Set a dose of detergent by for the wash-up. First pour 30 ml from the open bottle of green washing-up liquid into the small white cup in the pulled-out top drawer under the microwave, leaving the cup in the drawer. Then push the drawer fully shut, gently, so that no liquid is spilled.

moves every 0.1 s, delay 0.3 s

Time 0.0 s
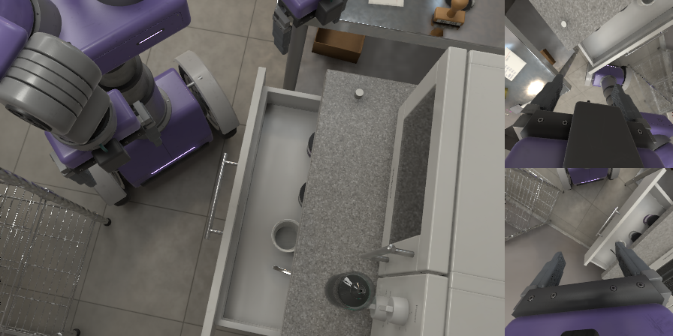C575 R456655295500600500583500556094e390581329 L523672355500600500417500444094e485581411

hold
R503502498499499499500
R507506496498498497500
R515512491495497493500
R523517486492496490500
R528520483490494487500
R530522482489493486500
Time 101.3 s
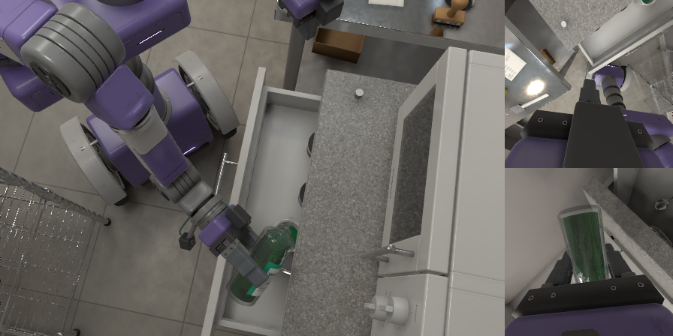C575 R510706257573515433533578553060e443630320 L523672355500600500417500444000e485581411

R517496496515495491500
R519497496515495491500
R520497496516495491500
R522497496516495491500
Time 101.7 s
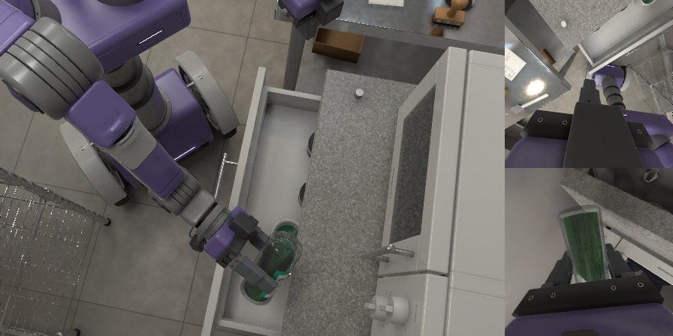C575 R516704256580520443538558572060e437629313 L523672355500600500417500444000e485581411

R522497496516495491500
R522497496516495491500
R523497496516495491500
R526500495514495492500
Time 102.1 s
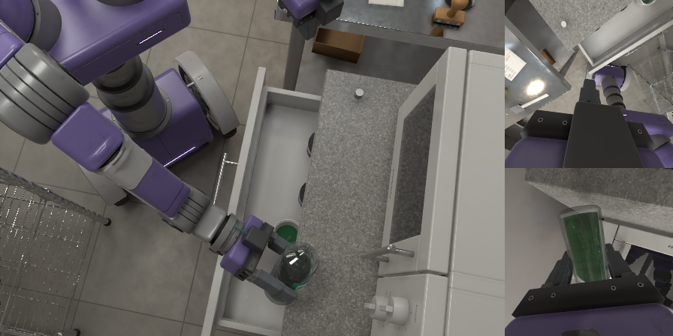C575 R524703254586521453538536585060e433634306 L523672355500600500417500444000e485581411

R530502494512496493500
R531506494510497494500
R529508495508498495500
R519510496
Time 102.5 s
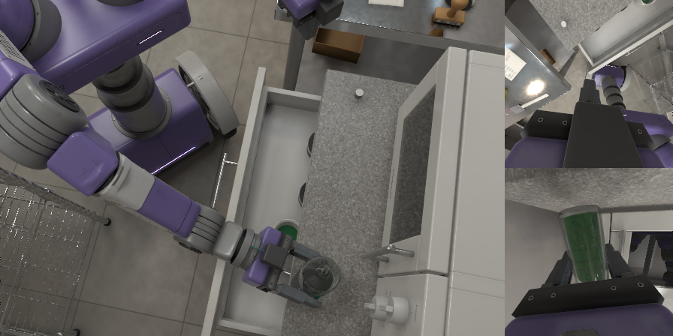C575 R535703252591519464535512593060e432646302 L523672355500600500417500444000e485581411

R510510498502500499500
R505506500
hold
hold
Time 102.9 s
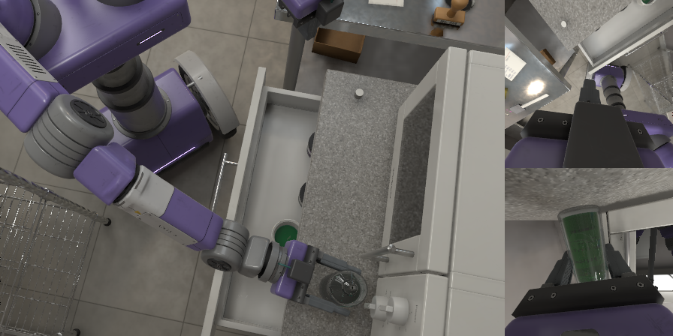C575 R545707249593518467533500594060e436663306 L523672355500600500417500444000e485581411

hold
hold
hold
hold
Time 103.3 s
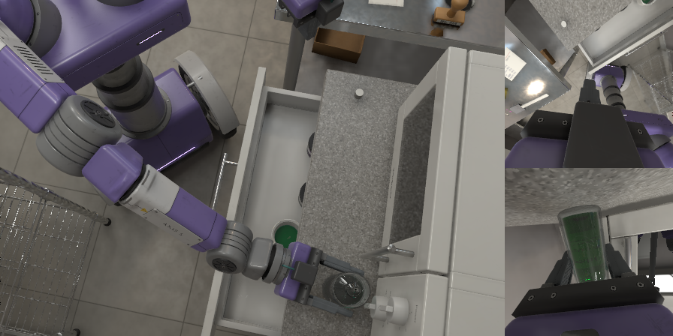C575 R546708249593518467533500594060e436664306 L523672355500600500417500444000e485581411

R500501500
R500502500
hold
hold
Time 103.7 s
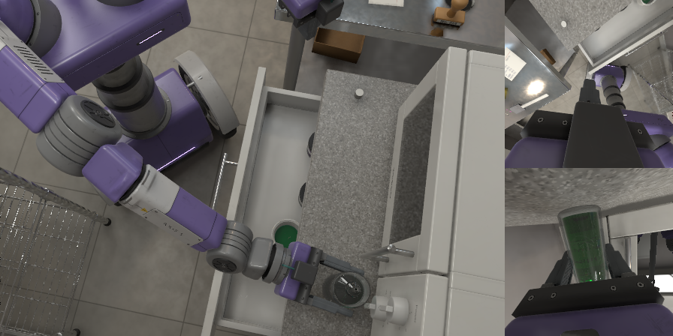C575 R546708249593518468533500594060e436665307 L523672355500600500417500444000e485581411

hold
hold
hold
hold
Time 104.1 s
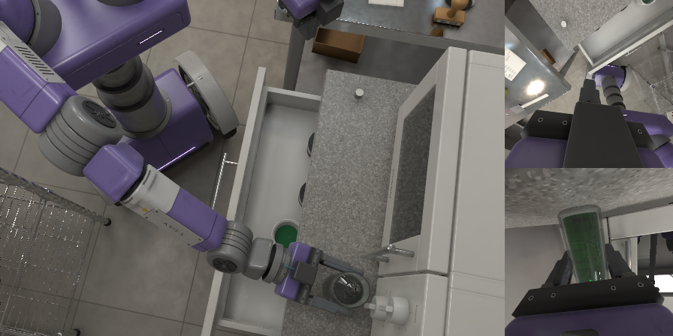C575 R546709249593518467533500594060e436665307 L523672355500600500417500444000e485581411

hold
hold
R500500500500500500522
hold
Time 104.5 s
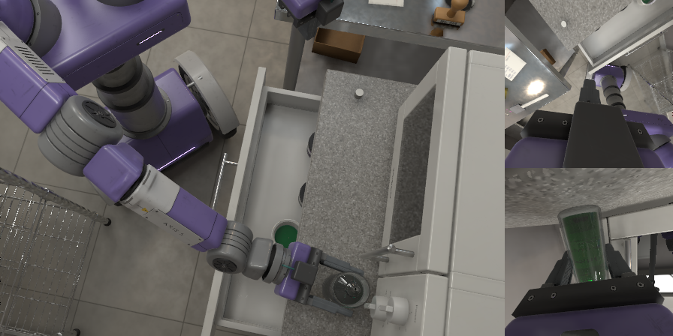C575 R546709249593518468533500594060e436665307 L523672355500600500417500444000e485581411

hold
hold
hold
hold
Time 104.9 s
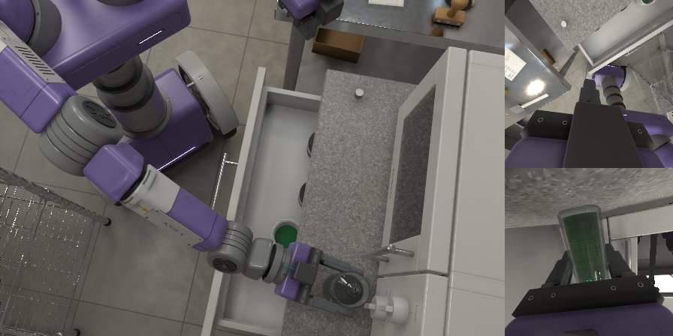C575 R546709249593518468533500594062e436665307 L523672355500600500417500444000e485581411

hold
hold
hold
R495500502
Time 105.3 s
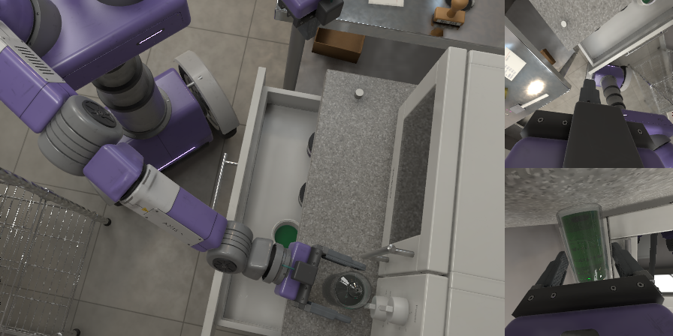C575 R546708249593518467533500594082e436665307 L523672355500600500417500444000e485581411

R488498504
R479495507
R471494511500500500494
R464496515
